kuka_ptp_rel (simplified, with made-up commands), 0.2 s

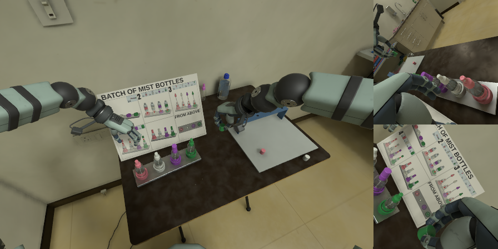R joints 130 40 53 108 38 -7 -56, 524 -127 220, 0 -1 -100, 78 63 -1, 13, tips 12 26 104, 20 52 105, 4 52 105, -8 37 46. L joints 124 41 36 87 27 -56 -121, 493 217 165, -5 -2 -100, 12 99 -2, 49, tips 12 -8 104, 20 -70 105, 5 -70 105, -8 -34 55. Torso joints 666. Base. Head 0 48. Camera 133 0 661, 67 0 -75, 0 -100 0

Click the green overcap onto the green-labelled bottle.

R: PTP_REL {A1 -2.27, A2 -4.23, A3 0.76, A4 0.22, A5 0.01, A6 4.64, A7 6.08}
R: GRIP(0.2)
L: PTP_REL {A1 -0.09, A2 -0.03, A3 -0.03, A4 -0.17, A5 -0.04, A6 -0.12, A7 -0.06}
